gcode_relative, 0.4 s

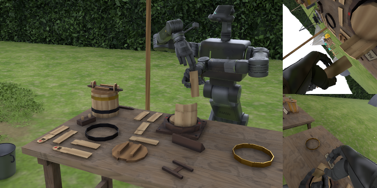R 559 13 362, -29 22 -93, 80 58 -12, 21, tips 15 29 124, 24 64 125, 6 65 125, -10 40 66, -22 39 59. L 524 17 263, 78 59 -18, -57 80 17, 38, tips 15 -20 124, 24 -73 125, 7 -73 125, -10 -42 56, -22 -42 51. Base. Camera 1787 535 638, -79 -53 -31, -56 83 0

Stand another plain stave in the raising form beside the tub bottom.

T1 G91 G1 X0.5 Y-0.4 Z-0.2 A0.0 B0.0 C0.0 S21.1
T2 G91 G1 X0.4 Y-0.3 Z-0.2 A0.0 B0.0 C0.0 S23.9
M100 (base) 2.5 57.2 -4.2
